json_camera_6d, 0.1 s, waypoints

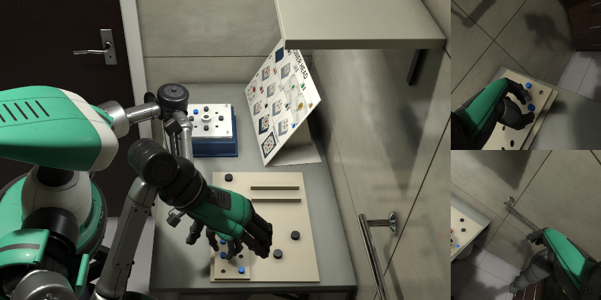R 3 147 817, -1 72 69, 100 0 1, 96, tips 15 -12 123, 21 106 124, 4 106 125, -13 107 122, -28 104 102. L -7 270 1326, 1 73 68, -87 -33 36, 24, tips 15 -27 124, 24 -67 125, 6 -66 125, -10 -40 66, -21 -39 60. Base. Camera 1154, 1 -72 -69
{"right": {"position": [0.003, 0.147, 0.817], "rotation": [-0.010, -0.690, 0.724, 1.000, 0.001, 0.015], "gripper": 0.096, "thumb": [0.015, -0.012, 0.123], "index": [0.021, 0.106, 0.124], "middle": [0.004, 0.106, 0.125], "ring": [-0.013, 0.107, 0.122], "little": [-0.028, 0.104, 0.102]}, "left": {"position": [-0.007, 0.270, 1.326], "rotation": [-0.492, 0.597, -0.633, -0.870, -0.331, 0.364], "gripper": 0.024, "thumb": [0.015, -0.027, 0.124], "index": [0.024, -0.067, 0.125], "middle": [0.006, -0.066, 0.125], "ring": [-0.010, -0.040, 0.066], "little": [-0.021, -0.039, 0.060]}, "base": [0.000, 0.000, 0.000]}

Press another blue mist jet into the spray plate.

{"right": {"position": [0.003, 0.147, 0.817], "rotation": [-0.009, -0.689, 0.724, 1.000, 0.001, 0.013], "gripper": 0.096, "thumb": [0.015, -0.012, 0.123], "index": [0.021, 0.106, 0.124], "middle": [0.004, 0.106, 0.125], "ring": [-0.013, 0.107, 0.122], "little": [-0.028, 0.104, 0.102]}, "left": {"position": [-0.007, 0.277, 1.334], "rotation": [-0.488, 0.595, -0.638, -0.873, -0.327, 0.363], "gripper": 0.025, "thumb": [0.015, -0.026, 0.124], "index": [0.024, -0.067, 0.125], "middle": [0.006, -0.066, 0.125], "ring": [-0.010, -0.040, 0.065], "little": [-0.021, -0.039, 0.059]}, "base": [0.000, 0.000, 0.000]}
